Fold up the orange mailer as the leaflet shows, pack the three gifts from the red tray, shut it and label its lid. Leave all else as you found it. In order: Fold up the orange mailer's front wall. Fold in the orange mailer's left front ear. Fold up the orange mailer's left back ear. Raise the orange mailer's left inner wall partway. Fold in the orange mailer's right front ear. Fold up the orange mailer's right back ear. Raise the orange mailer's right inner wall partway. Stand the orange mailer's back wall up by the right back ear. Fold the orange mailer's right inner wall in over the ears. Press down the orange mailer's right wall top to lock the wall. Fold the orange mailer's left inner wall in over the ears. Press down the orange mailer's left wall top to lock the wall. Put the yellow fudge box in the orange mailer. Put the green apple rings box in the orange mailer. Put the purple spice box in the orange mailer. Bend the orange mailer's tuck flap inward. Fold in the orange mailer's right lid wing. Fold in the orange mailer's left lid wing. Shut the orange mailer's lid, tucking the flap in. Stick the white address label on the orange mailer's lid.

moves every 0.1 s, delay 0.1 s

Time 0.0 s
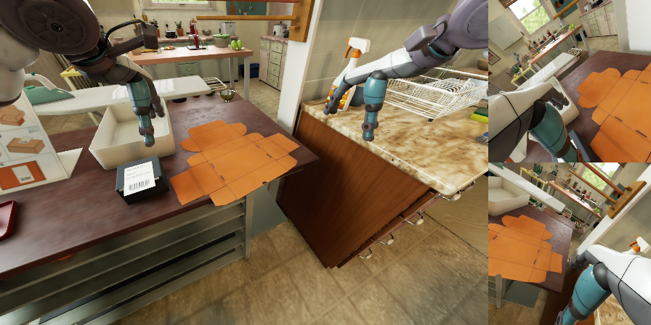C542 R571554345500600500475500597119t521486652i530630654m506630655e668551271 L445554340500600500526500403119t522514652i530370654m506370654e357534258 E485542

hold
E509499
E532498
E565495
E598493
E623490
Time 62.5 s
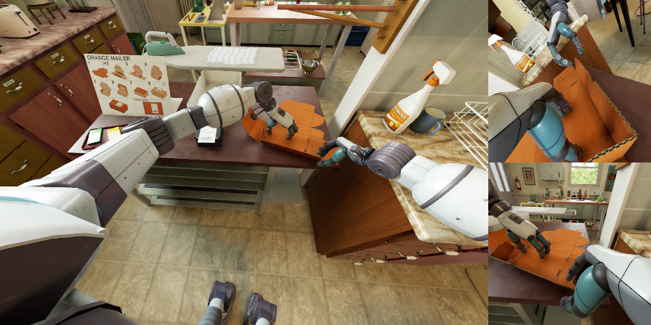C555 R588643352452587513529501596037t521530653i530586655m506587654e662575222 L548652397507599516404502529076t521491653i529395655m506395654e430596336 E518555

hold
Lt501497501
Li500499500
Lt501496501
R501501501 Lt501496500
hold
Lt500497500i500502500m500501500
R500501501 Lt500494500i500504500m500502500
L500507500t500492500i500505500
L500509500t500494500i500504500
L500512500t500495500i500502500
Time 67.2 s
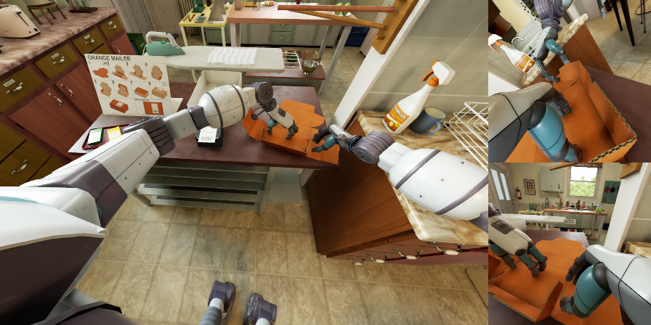C555 R588644373455586523530491595038t522529653i530586655m506587654e657581237 L549652398506598516404501529075t520492653i529397654m506395654e431596337 E518555

R501504504
R502505505
hold
hold
hold
R509500513500494495500
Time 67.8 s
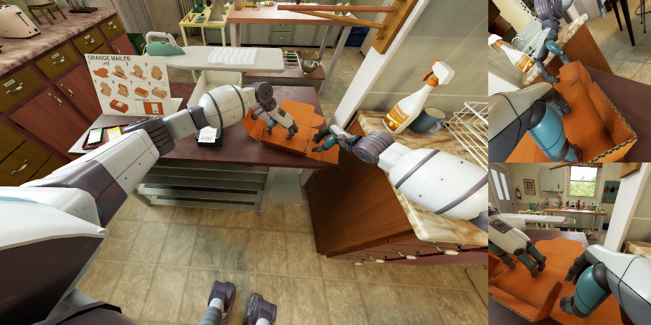C555 R588645374455586523530491595038t522529653i530586655m506587654e657581237 L549652398506598516404501529075t520492653i529397654m506395654e431596337 E518555

R518496523501489489500
R521493527501487487500
R521496526501487487500
R521496526503487488500
R520497525504487488500
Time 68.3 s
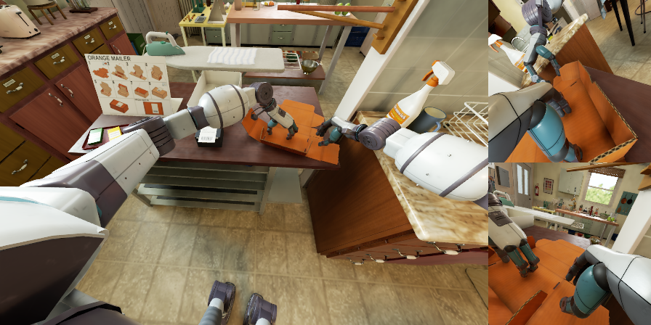C555 R595642382465592518513486598038t522529653i530586655m506587654e656572246 L549652398506598516404501529075t520492653i529397654m506395654e431596337 E518555

R517499526507487490500
R516501526509487491500
R515504524510488493500
R514504523510489494500
R513507522510490494500
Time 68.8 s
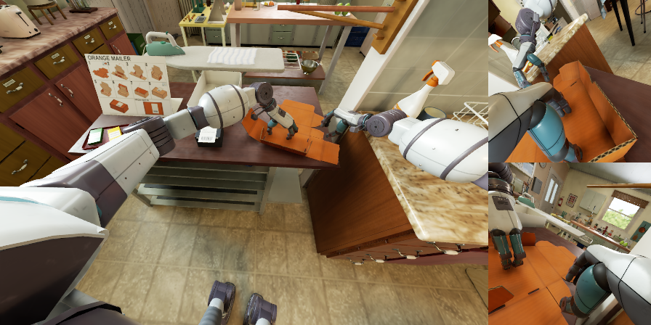C555 R605640395479594525483471594038t522529653i530586655m506587654e654568254 L549652398506598516404501529075t520491653i529397654m506395654e431596337 E518555

R511511521509491495500
R507520517507493496500
R504526512504496498500
R501523507502498499500
Re497505501
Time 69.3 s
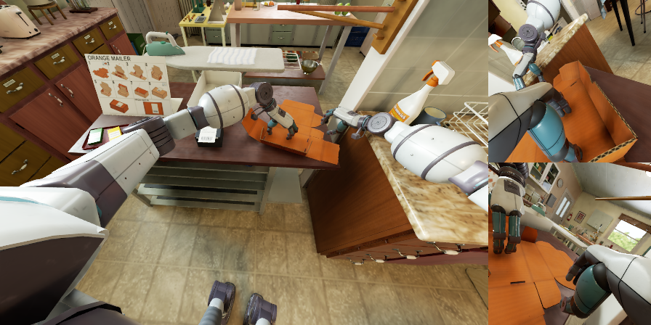C555 R610646404481592535467460586038t522529653i530586655m506587654e648580257 L549652398506598516404501529075t520492653i529397654m506395654e430596337 E518555

hold
hold
hold
hold
hold
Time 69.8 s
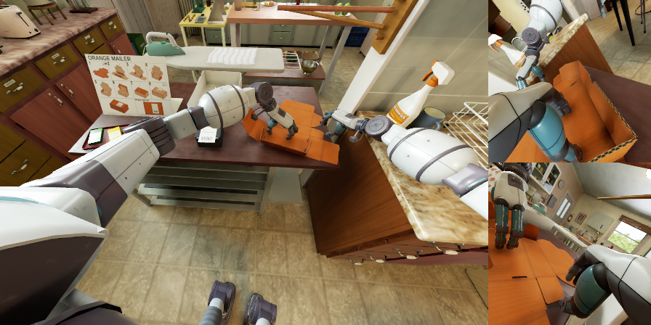C555 R610648405482591536467459585038t522529653i530586655m506587654e647581258 L549652398506598516404501529075t520492653i529397654m506395654e431596337 E518555

R500504504
hold
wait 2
R500504503
R499506503
R498507503
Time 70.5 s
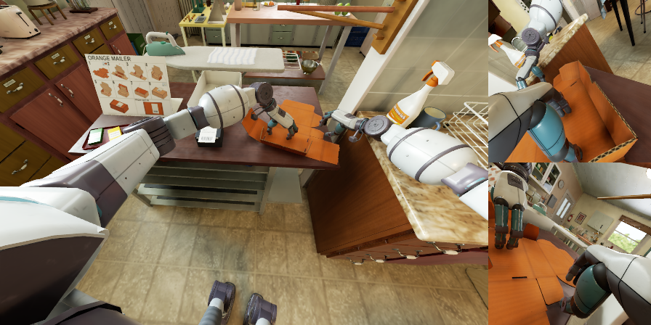C555 R610649405482591536467459585038t522529653i530586655m506587654e647582258 L549652398506598516404501529075t520492653i529397654m506395654e431596337 E518555

R499508503
R500508503
R501503503t499500500
R501503503
hold
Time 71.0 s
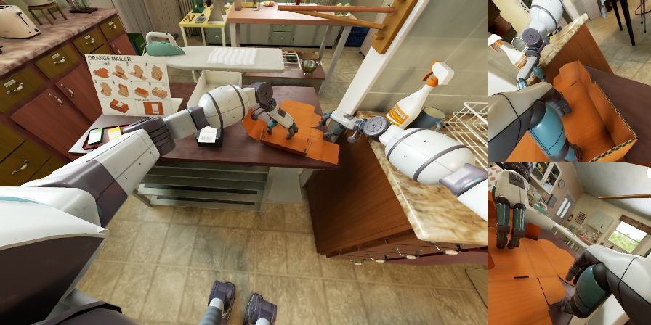C555 R609649405482591536467460585037t521529653i530586655m506587654e647582258 L549652398506598516404501529075t520492653i529397654m506395654e431596337 E518555

hold
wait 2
R499504503
R497505504500499500500
R494504506
R493504506500500500500
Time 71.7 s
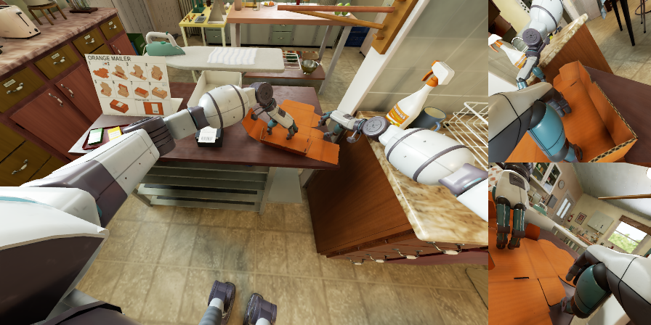C555 R609650405482591536467459585037t521529653i530586655m506587654e646582258 L549652398506598516404501529075t520492653i529397654m506395654e431596337 E518555

R495502505t501500500
R497501504
R499499504
R500498503t504503500
R505500501t504504500
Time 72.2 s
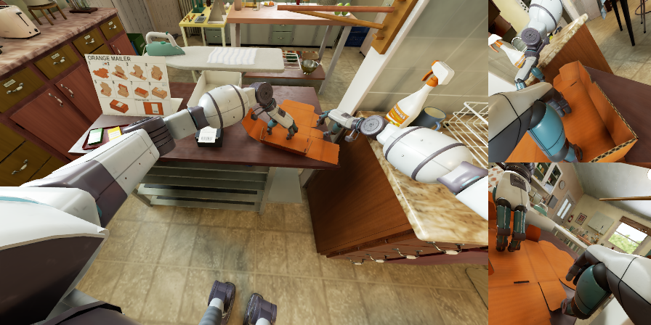C555 R606648406482591537466459585040t519526653i530586655m506587654e646581259 L549652398506598516404501529075t520492653i529397654m506395654e430596337 E518555

R509504499t505505500
R507509500
R503511502t499500500
R498509504
R496506505
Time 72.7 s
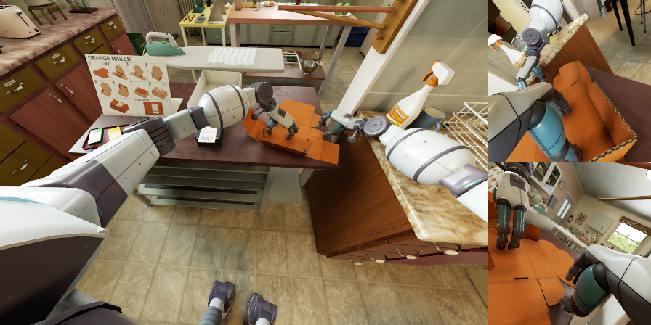C555 R609649405482591537466459585036t523531653i530586655m506587654e646583258 L549652398506598516404501529075t520492653i529397654m506395654e430596337 E518555

R494504506t499499500
R494504506t500499500
R495503505t501500500
R496501505e501495503
R497496505t504502500e502494501
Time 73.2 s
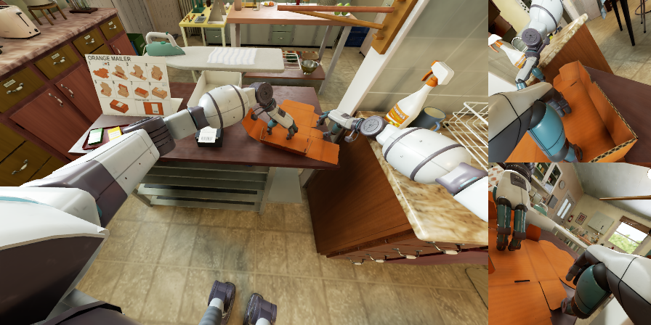C555 R606649406482591537466459585039t518527653i530586655m506587654e646582259 L549652398506598516404501529075t520492653i529397654m506395654e431596337 E518555

R496491504501499502500e501498499
R495489503503497504500t506505499e499508495
R495490503504496506500t507506499
R494492504505495508500t507507499
R492493505506494509500t508507500
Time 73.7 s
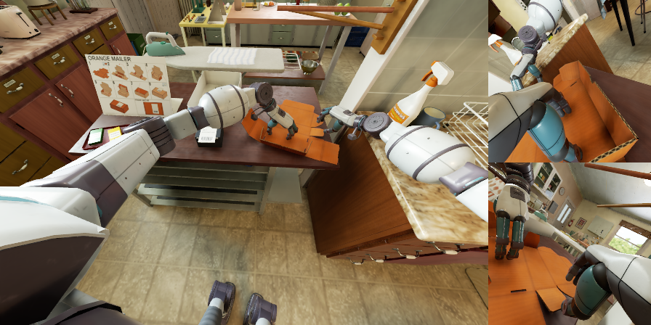C555 R605643406477589539464455582041t518526653i530586655m506587654e646584258 L549652398506598516404501529075t520492653i529398654m506395654e431596337 E518555

R490495505507493511500t508508500
R489496506507492512500t509508500
R487500507507492512500t510508499 Lt501496500
R485502508507493510500 Lt502495500
R484506509504495506500t506500500
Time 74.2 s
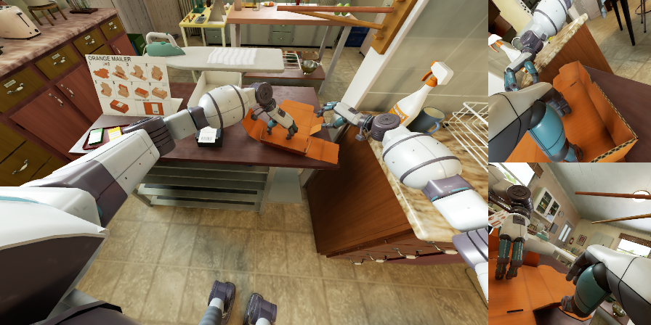C555 R601636407457578546463439570032t522534652i530586655m506587654e638599257 L548652398506598516404501528075t520492653i529398654m506395654e430596338 E518555

R484506510500497502500t503494502
R484506511495500497500t501494502 Lt501497501
R484508511491503493500t499495501e509477511
R483509511492504494500t498496501e509476512
R481510512495503496500t497496500 Lt501497500
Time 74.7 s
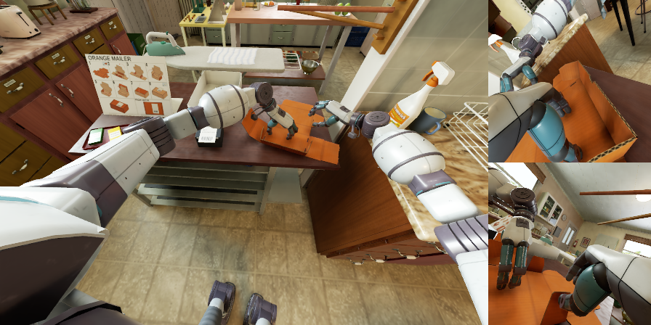C555 R592637411456580541461442571034t527532653i530586655m506587654e635598262 L549652398506598516404501529075t520492653i529397654m506395654e431596337 E518555

R480512512497501497500t497497500
R480513512t497498500
R482517510t497500500
R485520509 L499522501
R490517507t499501500
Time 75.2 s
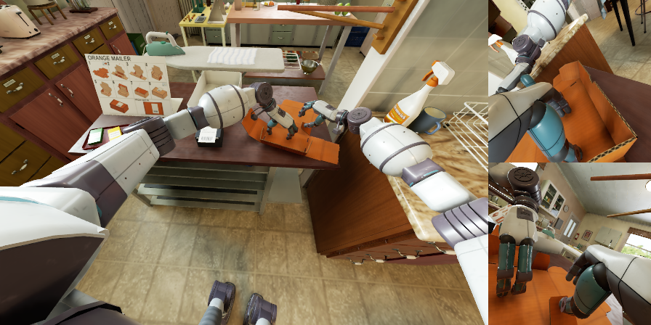C555 R582642415461584538460447575039t522527654i530586655m506587654e632596268 L549652398507598516404502529075t520492653i529397654m506395654e431596337 E518555

R496510505
R505500502t500501500
R512493499 Li501498501
R523486494e516489489
R531484490e520487485
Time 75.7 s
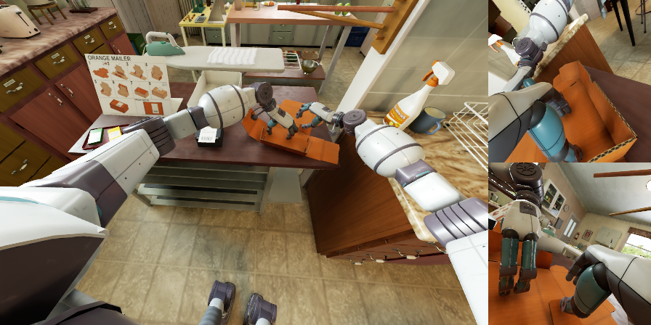C555 R581644415461584538460447575037t521529653i530586655m506587654e631597268 L549652398507598516404502529075t520492653i529397654m506395654e431596337 E518555

R536485488e520489483
R534489488499500501500
R522494493
hold
hold
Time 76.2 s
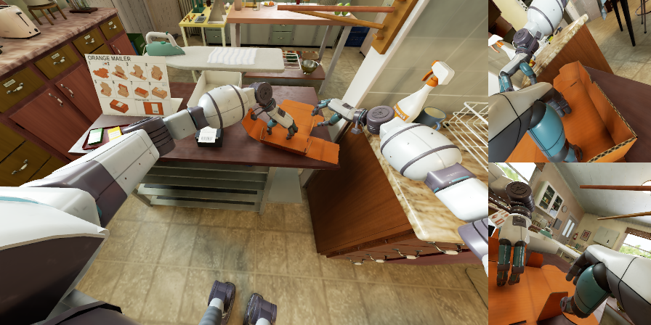C555 R597635408461583539460447575038t521529653i530586655m506587654e640592261 L548652398507598516404502529076t520492653i529398654m506395654e430596337 E518555

hold
hold
hold
R514501486498503497500
R527499470497505495500
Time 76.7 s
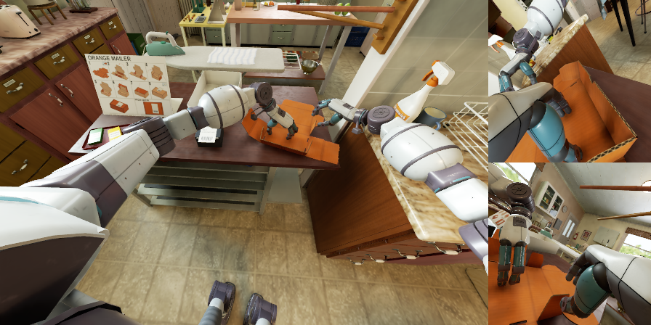C555 R596635408461584538460447575038t521529653i530586655m506587654e640592260 L549652398507598516404502529075t520492653i529398654m506395654e430596337 E518555

R535499462497506494500e535474459
R532503461497505494500e531472461
R530506463497505495500e526474462
R527512465497505495500
R523519469497505496500
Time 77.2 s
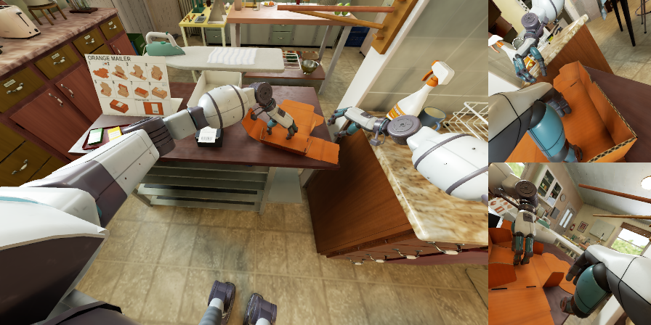C555 R612634388474589538463455581038t521529653i530586655m506587654e656579240 L549652398507598516404502529076t520492653i529398654m506395654e430596337 E518555

R519523475498504497500
R511528485498502498500
R505529494498501499500
R501520500
hold
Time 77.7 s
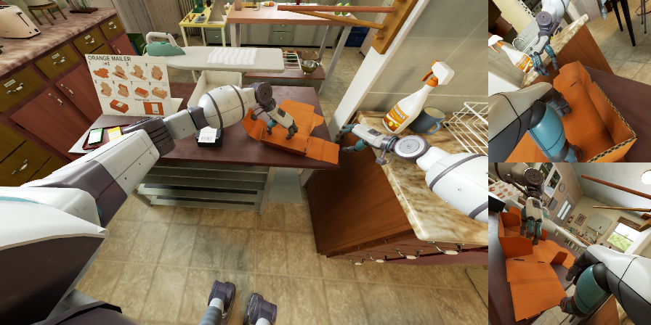C555 R620646375481591536466459585038t521529653i530586655m506587654e660577230 L549652398507598516404502529075t520492653i529398654m506395654e430596337 E518555

hold
hold
R501504503
hold
R501506503500500500500
R500510503
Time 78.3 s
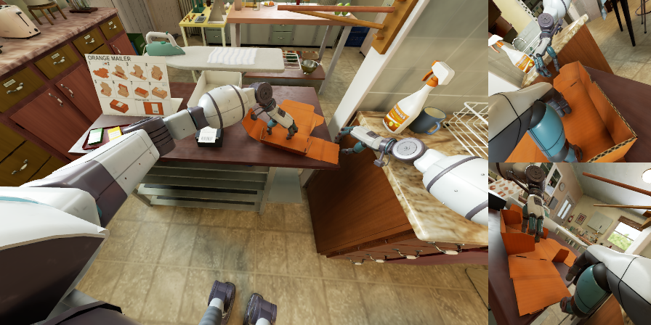C555 R620647375481591536466460585038t521529653i530586655m506587654e660578230 L549652398507598516404502529075t520492653i529398654m506395654e430596337 E518555

R499513502
R499512503
R498508505e500498504
R493505506e500495507
R492500507e501493506
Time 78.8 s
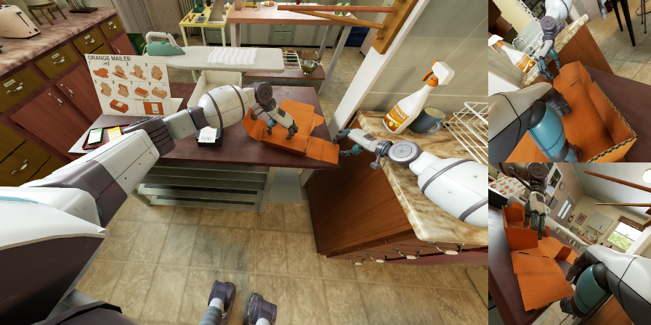C555 R619651376481591537466459585038t521529653i530586655m506587654e659579230 L549652398507598516404502529075t520492653i529398654m506395654e430596337 E518555

R494494505e502491504
R495490505501500501500t504504500e502495500
R495488504502498502500t505506499
R495489504503497504500t506507499
R495489504504496506500t507508499
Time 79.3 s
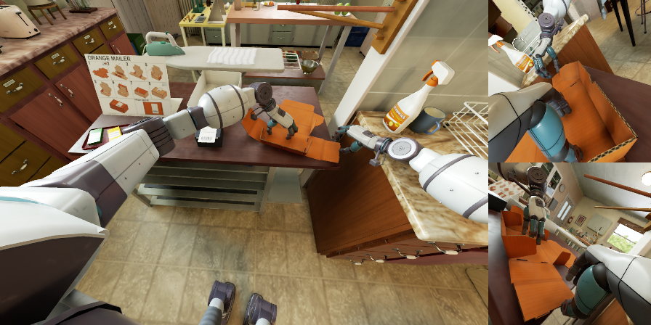C555 R616646377481591538465458584042t517524654i530586655m506587654e660577231 L549652398507598516404502529076t520492653i529398654m506395654e430596337 E518555

R494491504505494508500t508509499
R493492504506494509500t508509499
R492493505506494510500t508509499
R491493506507493511500
R489495506507493511500t507506500
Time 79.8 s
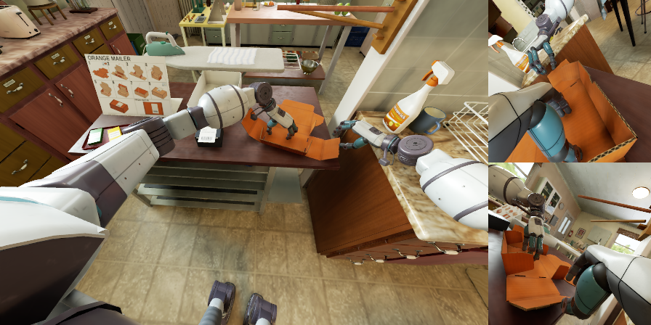C555 R614638377466583543463446575037t520530653i530586655m506587654e656590227 L548652398507598516404502529076t520492653i529398654m506395654e430596337 E518555

R489497506506494509500t505503500
R488497507505495507500t503500501
R487498508504496504500t502497501e491511507
R486500508502497502500t501496501e494506508
R486502508501497502500t501495501e494505509
